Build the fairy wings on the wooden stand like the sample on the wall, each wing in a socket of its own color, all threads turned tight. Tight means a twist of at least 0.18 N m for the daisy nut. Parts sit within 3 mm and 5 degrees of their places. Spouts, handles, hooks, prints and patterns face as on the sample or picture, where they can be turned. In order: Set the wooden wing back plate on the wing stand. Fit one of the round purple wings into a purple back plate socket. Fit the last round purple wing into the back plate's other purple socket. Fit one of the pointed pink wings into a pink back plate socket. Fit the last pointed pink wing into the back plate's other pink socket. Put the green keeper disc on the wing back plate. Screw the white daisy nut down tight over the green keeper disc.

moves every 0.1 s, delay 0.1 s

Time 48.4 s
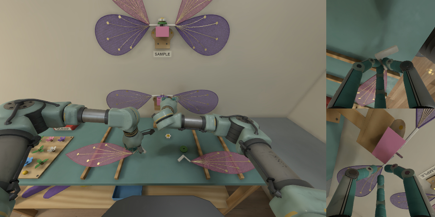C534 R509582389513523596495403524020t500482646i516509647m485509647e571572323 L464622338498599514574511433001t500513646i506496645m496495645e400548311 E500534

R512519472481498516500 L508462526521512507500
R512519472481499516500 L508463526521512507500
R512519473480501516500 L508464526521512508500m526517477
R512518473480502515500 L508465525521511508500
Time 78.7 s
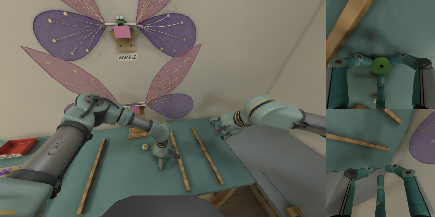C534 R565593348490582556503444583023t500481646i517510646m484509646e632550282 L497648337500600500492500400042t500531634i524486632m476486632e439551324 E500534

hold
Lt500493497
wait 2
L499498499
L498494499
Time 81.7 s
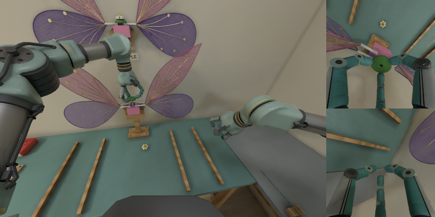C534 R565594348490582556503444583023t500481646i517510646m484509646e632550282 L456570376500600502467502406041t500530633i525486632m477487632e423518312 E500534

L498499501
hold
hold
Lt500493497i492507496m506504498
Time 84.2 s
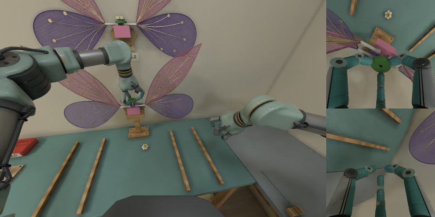C534 R565593348490582556503444583023t500481646i517510646m484509646e632550282 L456574378498598519467518407040t500529633i525487633m476487634e415519310 E500534

hold
L499503499
hold
L499500499
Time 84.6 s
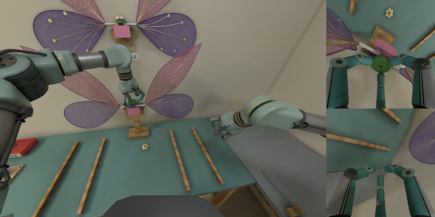C534 R565593348490582556503444583023t500481646i517510646m484509646e632550282 L456576378498598521467520408040t500529633i525487633m476487634e413520310 E500534

Li490503495m509504495
hold
hold
L499500498
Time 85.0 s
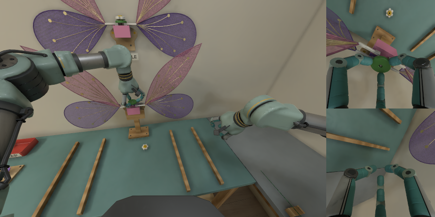C534 R565593348490582556503444583023t500481646i517510646m484509646e632550282 L456576378498598521467519408040t500528632i525486633m475487634e413520310 E500534

L499501498
L499504498
L499506498
L499506499
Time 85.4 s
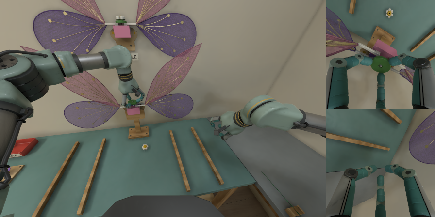C534 R565593348490582556503444583023t500481646i517510646m484509646e632550282 L456577378498598521467519408040t500528632i525486633m475487634e413520310 E500534

L499504499
Li489503495m510503495
hold
hold
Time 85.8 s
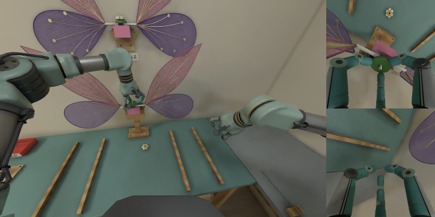C534 R565593348490582556503444583023t500481646i517510646m484509646e632550282 L456579378498598521467520408040t500528632i525486633m475486634e413521310 E500534

hold
hold
L500500499
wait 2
Lt500498500i495502498m506502498
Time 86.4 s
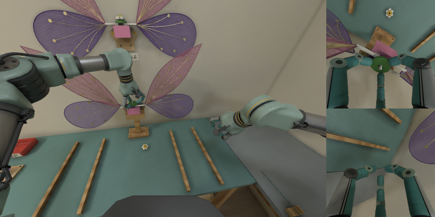C534 R565593348490582556503444583023t500481646i517510646m484509646e632550282 L457579378498598522467520408040t500528632i524485633m475486634e413521310 E500534

L499500499t500499500i500501500m500501500
Lt500501500i502500500m498500500
Lt500503500i503499500m497499500
Lt500504501i505498501m496498500
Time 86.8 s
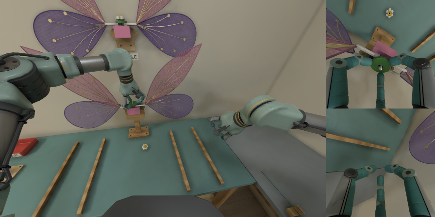C534 R565593348490582556503444583023t500481646i517510646m484509646e632550282 L457579378498598521467520408041t500529633i524485633m475486634e413521310 E500534

Lt500506504i507496506m492495505
Lt500506506m494496505
Lt500504504i504498504
Lt500503503i501500501m500499501
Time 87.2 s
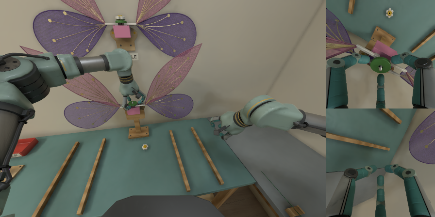C534 R565593348490582556503444583023t500481646i517510646m484509646e632550282 L457579378498598521467519408057t500536638i532481638m467482638e413521310 E500534

Lt500502501m501500500
L499497499t500501500
L499495498t500500499
L499490496
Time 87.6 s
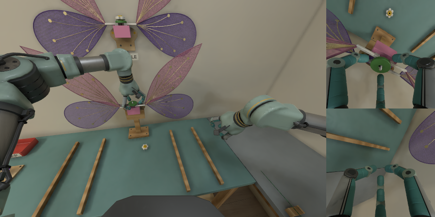C534 R565593348490582556503444583023t500481646i517510646m484509646e632550282 L457579378498598521467519408059t500537639i532481638m468481639e413521310 E500534

L500484493
L500481486501499500500
L500481477501497499500
L501488465501495498500
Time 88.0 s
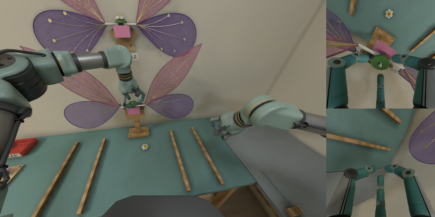C534 R565593348490582556503444583023t500481646i517510646m484509646e632550282 L457575377498598522467520408058t500537638i532481638m468481639e413519309 E500534

L502498455501492498500
L504513450501490497500
L506527451501489497500
L508542459500488496500
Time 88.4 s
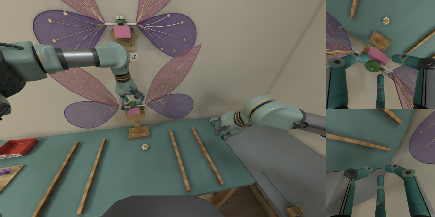C534 R565593348490582556503444583023t500481646i517510646m484509646e632550282 L458574365498597523475522406058t500537638i532481638m468481639e407514304 E500534

L510553468498488496500
L511561478497488496500
L511565488495488497500
L511568496494488497500
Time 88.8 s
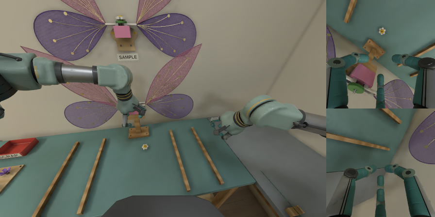C534 R565593349490582556503444583023t500481646i517510646m484509646e632550282 L462592354499598522490521403058t500537638i532481638m468481639e404520305 E500534

L511568503493488497500
L512569507492487497500
L512569508490487498500
L513566507490488498500
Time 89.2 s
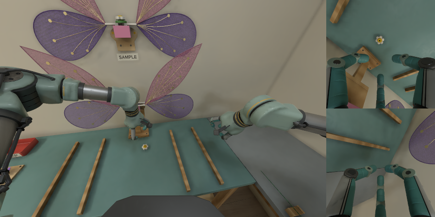C534 R565593348490582556503444583023t500481646i517510646m484509646e632550282 L465614354499599513504513401058t500537638i532481638m468481639e410533313 E500534

L512560506490489499500
L510549505492492499500
L507535503494494499500
L504521501496496499500
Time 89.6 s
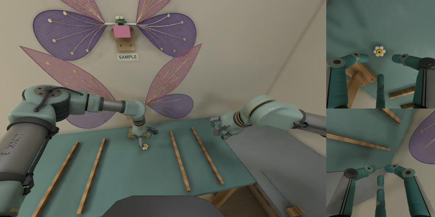C534 R565593348490582556503444583023t500481646i517510646m484509646e632550282 L469631356499600503515503401058t500537638i532481638m468481639e416543318 E500534

L502510500
hold
hold
hold
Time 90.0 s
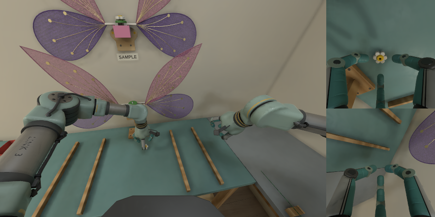C534 R565593348490582556503444583023t500481646i517510646m484509646e632550282 L470637357500600500518500402058t500537638i532481638m468481639e418547319 E500534

L499502499t500498498i496502495m504502495
L499505499t500495495i495503494m504503494
L499510499501500500500t500496495m504503495
L499514500
L499518500t500499500
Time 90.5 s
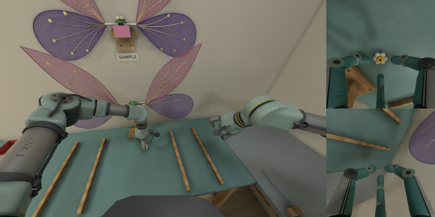C534 R565593348490582556503444583023t500481646i517510646m484509646e632550282 L470639357500600500518500402048t500532633i527484633m472484633e418549319 E500534

L500520500t500500503i497502498m504502498
L500519499t500502502i501500500m500500499
L499515499t500500499i499501500m501500500
L499510499t500499498i501499501m498499501
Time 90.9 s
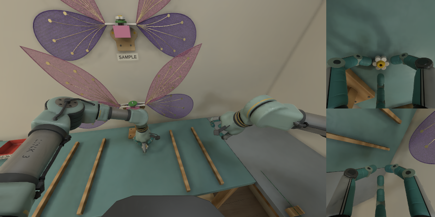C534 R565593348490582556503444583023t500481646i517510646m484509646e632550282 L470645357500600500518500402046t500533635i526485632m474485632e419554320 E500534

L499507499t500498498
Lt500499499
hold
hold
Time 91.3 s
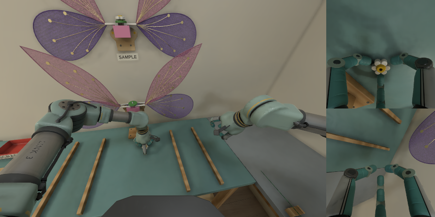C534 R565593348490582556503444583023t500481646i517510646m484509646e632550282 L470648357500600500518500402047t500532633i527484633m473484633e420555320 E500534

hold
Lt500496500i496503500m505502500
hold
Li496503500m505503500
Lt500494500i496502500m504503500
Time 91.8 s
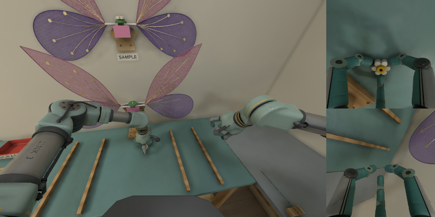C534 R565593348490582556503444583023t500481646i517510646m484509646e632550282 L470648357500600500518500402038t500528633i523487633m477486633e420555320 E500534

Li496502500m504503500
Li496502500m505503500
Lt500500499i496502500m502501500
Lt500499498i496502497m505502497
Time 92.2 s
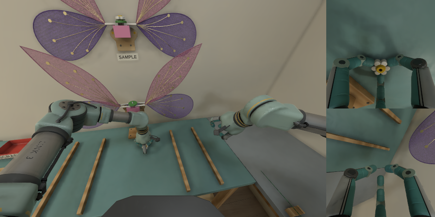C534 R565593348490582556503444583023t500481646i517510646m484509646e632550282 L470648357500600500518500402031t500524633i520488633m480489633e420555320 E500534

Lt500492495i488507492m512507492
Lt500487492i482510486m519510486
Lt500486492i481510486m519511485
Lt500487493i482510488m518510487
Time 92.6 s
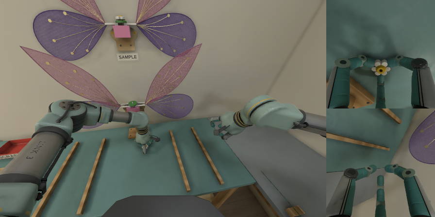C534 R565593348490582556503444583023t500481646i517510646m484509646e632550282 L470648357500600500518500402027t500522631i519490631m482490631e420555320 E500534

hold
hold
L499496499
L499492499
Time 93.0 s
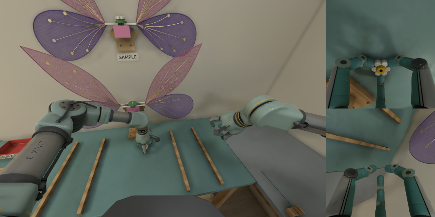C534 R565593348490582556503444583023t500481646i517510646m484509646e632550282 L470648357500600500518500402027t500522631i519490631m482490631e420555320 E500534

L499485499
L499477498501499500500
L498466497503497499500
L495455496505495499500e490465494
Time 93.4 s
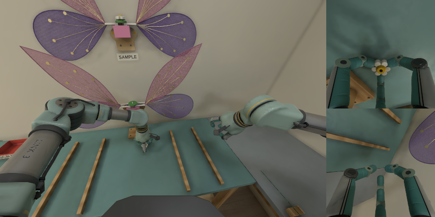C534 R565593348490582556503444583023t500481646i517510646m484509646e632550282 L470643357500600501519501402027t500522631i519490631m482490631e419553320 E500534

L492444494507492498500
L489437493509489498500
L487432491510487497500
L486430491510486497500
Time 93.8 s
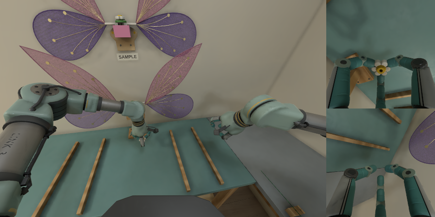C534 R565593348490582556503444583023t500481646i517510646m484509646e632550282 L468626356501600509527508404027t500522631i519490631m482490631e414540317 E500534

L484429491509486497500
L483429491508485497500
L482429492505485496500
L482430494503485496500
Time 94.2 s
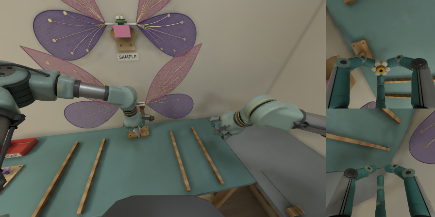C534 R565593348490582556503444583023t500481646i517510646m484509646e632550282 L463604354502598520542517411027t500522631i519490631m482490631e407523308 E500534

L484432500500485497500
L486435509498485498500
L490439523495485498500
L493444535493486498500e526488507
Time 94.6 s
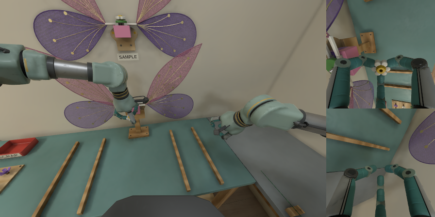C534 R565593348490582556503444583023t500481646i517510646m484509646e632550282 L458583355502598520557516419027t500522631i519490631m482490631e403511300 E500534

L495453544491486499500e536502520
L497463548490486500500e543515530
L497478545490486500500e547524535
L498492539491488500500e547528534
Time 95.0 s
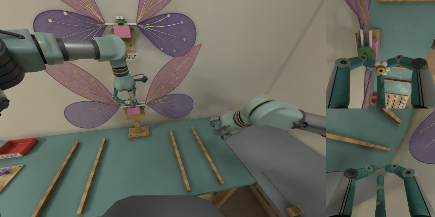C534 R565593349490582556503444583023t500481646i517510646m484509646e632550282 L457569368501599511569507428027t500522631i519490631m482490631e412509303 E500534

L498503528493490500500e537529527
L498508517495494501500e528525520
L498507508497496501500
hold
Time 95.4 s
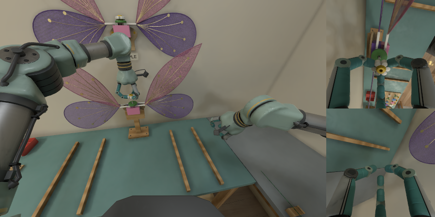C534 R565593348490582556503444583023t500481646i517510646m484509646e632550282 L456569377500600502576501435027t500522631i519490631m482490631e424517312 E500534

L498501500500499500500
L499499499m517511488
hold
hold
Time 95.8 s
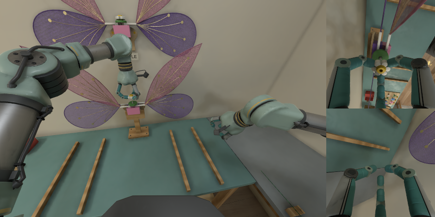C534 R565593348490582556503444583023t500481646i517510646m484509646e632550282 L456570378500600502577501436027t500522631i518490631m481490631e425519313 E500534

L499501499
L499503499
L499507499e500512506
L498510499499500499500e499516507
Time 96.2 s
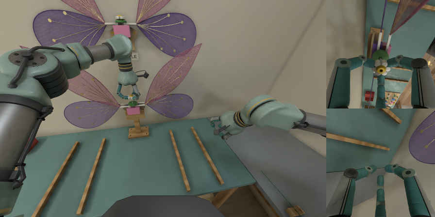C534 R565593348490582556503444583023t500481646i517510646m484509646e632550282 L456571378500600502577501436027t500522631i518490631m481490631e425519313 E500534

L498512499
L498513499
L499512499
L499509499
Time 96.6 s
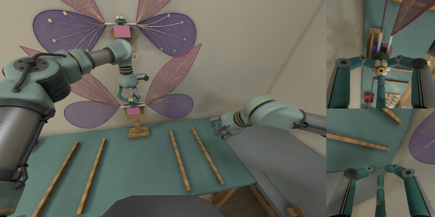C534 R565593348490582556503444583023t500481646i517510646m484509646e632550282 L456575378500600501577500436027t500522631i518490631m481490631e424523315 E500534

L499506498
L499503498500500500500
hold
hold
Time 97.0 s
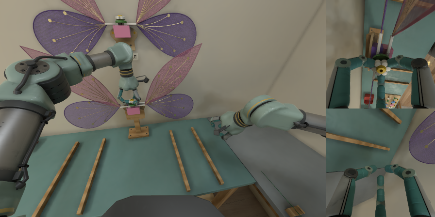C534 R565593348490582556503444583023t500481646i517510646m484509646e632550282 L456577378500600501577500436027t500522631i518490631m481491631e423524315 E500534

hold
L499500499500512500500
L499500499501525500500
L499499499501543501500i484510488m518510487
L499499499501556501500
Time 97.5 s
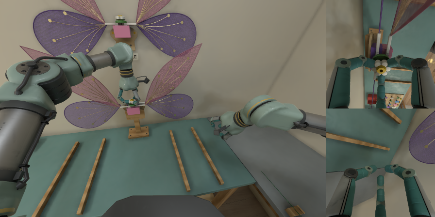C534 R565593348490582556503444583023t500481646i517510646m484509646e632550282 L456577379500600501567500426027t500522631i518490631m481491631e423526316 E500534

L499499499500565501500
L499499498500569501500
L499499498500570501500
L499499498500571501500
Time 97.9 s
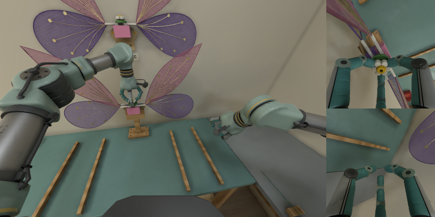C534 R565593348490582556503444583023t500481646i517510646m484509646e632550282 L456577378500600501504501400027t500522631i518490631m481491631e422531317 E500534

L499499498500571501500
L499499498500571501500
L499499498500571501500
L499498498500571501500
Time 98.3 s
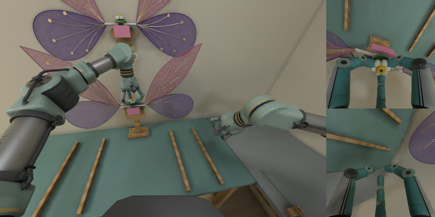C534 R565593348490582556503444583023t500481646i517510646m484509646e632550282 L456577378499600501433501426027t500522631i518490631m481491631e422536318 E500534

L499498498499571501500i484511489
L499498498499571501500
L499498498500571501500
L499499498500571500500e505509503
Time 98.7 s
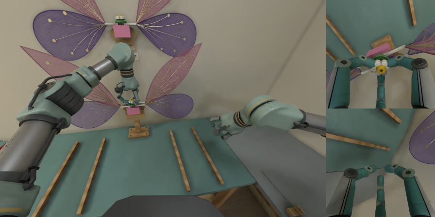C534 R565593348490582556503444583023t500481646i517510646m484509646e632550282 L456577378499600501401499484027t500522631i518490631m481490631e423539319 E500534

L498499498500572501500e504505502
L498498498500572501500e503501501
L498498498500572501500e503502501
L499499498500571501500e503501501
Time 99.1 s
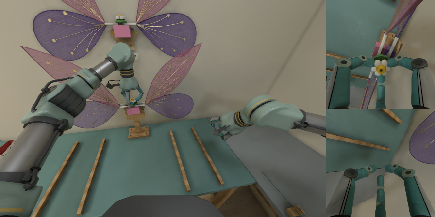C534 R565593348490582556503444583023t500481646i517510646m484509646e632550282 L456577378499600501419499558027t500522631i518490631m481490631e423542320 E500534

L499499498500571501500e503502501
L499499498500571501500e503501501
L498498498500572501500e503503501
L498499499500572500500e503500502
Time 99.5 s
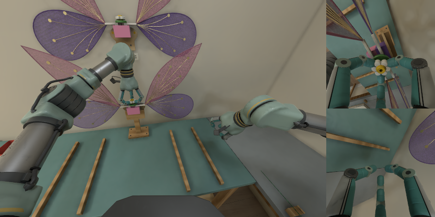C534 R565593348490582556503444583023t500481646i517510646m484509646e632550282 L456577378499600501493498600027t500522631i518490631m481490631e423542320 E500534

L499499499500571501500
L499498499500568501500e504502501
L499499498500550501500
L499498498500529500500
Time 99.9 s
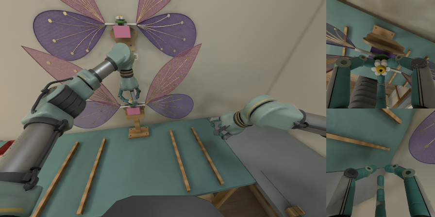C534 R565594348490582556503444583023t500481646i517510646m484509646e632550282 L456577378499600502556499583027t500522631i518490631m481490631e423543320 E500534

hold
hold
hold
hold
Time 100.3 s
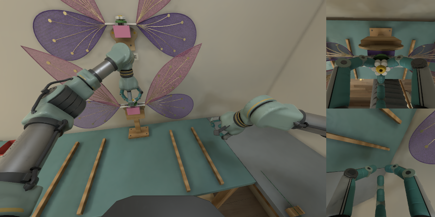C534 R565594348490582556503444583023t500481646i517510646m484509646e632550282 L456577378500600502575499566027t500522631i518490631m481490631e422543320 E500534

hold
L499498498500499500500t500493497i491506495m510506495
L499498498500498500500t500500501i499500500m501500500
L499499499500496500500t500502500i501499500m499500500
L499499499500494500500t500503499i502499499m498499499
L499500499500487500500t500504499i502499499m497499499
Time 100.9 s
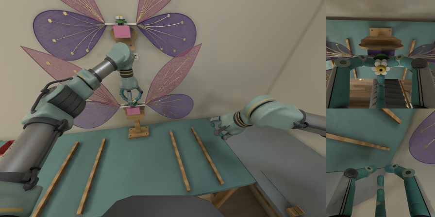C534 R565593348490582556503444583023t500481646i517510646m484509646e632550282 L456577378500600502574499567030t500524632i520489632m480489632e422542320 E500534

L499499498500479500500t500508502i507496500m493496500
L499499498500462499500t500506501i507495501m493496501
L499498498500447499500i505496501m494496501
L499498498500436499500m498498500
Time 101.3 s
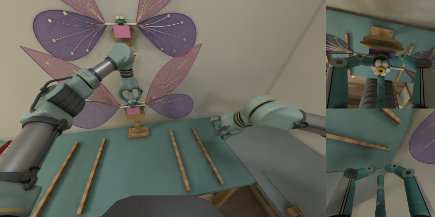C534 R565594348490582556503444583023t500481646i517510646m484509646e632550282 L456577378500600501553499585045t500532633i526485632m473485632e422540319 E500534

L499498498501431499500m500499500
L499499498501429499500
L499499498501429499500t500499500
L499498499500428499500
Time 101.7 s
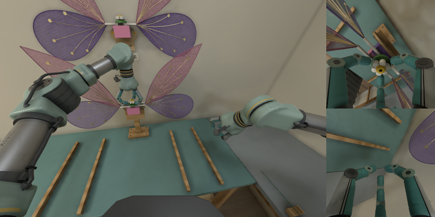C534 R565594348490582556503444583023t500481646i517510646m484509646e632550282 L456577378499600502482498598047t500532633i527484632m472484632e421534318 E500534

L500498499500428499500
L500498499500428499500
L500499498500428499500
L499499498501428499500e507483496
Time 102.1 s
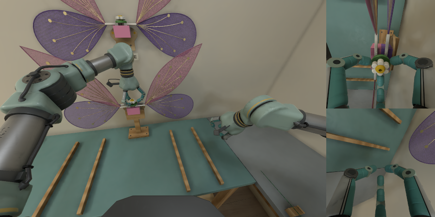C534 R565594348490582556503444583023t500481646i517510646m484509646e632550282 L456577378499600501418499557047t500531633i527484632m473484632e422529316 E500534

L499499499501429499500
L499498499501429499500
L499498499500429499500
L499498499500428499500e506497499
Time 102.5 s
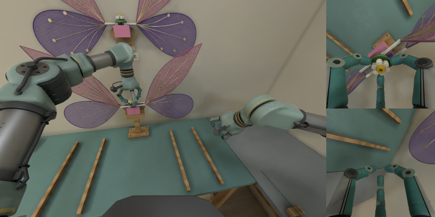C534 R565593348490582556503444583023t500481646i517510646m484509646e632550282 L456577378499600501402499482047t500531633i527484632m473484632e424523315 E500534

L498498499500428499500
L498499499500428499500e503504502
L498499499501428499500e502504502
L498499498501428499500e501506503
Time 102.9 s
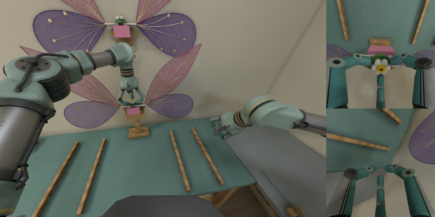C534 R565593348490582556503444583023t500481646i517510646m484509646e632550282 L456577378499600501443500418047t500531633i527484632m473484632e424523315 E500534

L498499498501428499500
L498499498500428499500e504502502
L499499499500428499500e504502501
L499499499500428499500e503504501
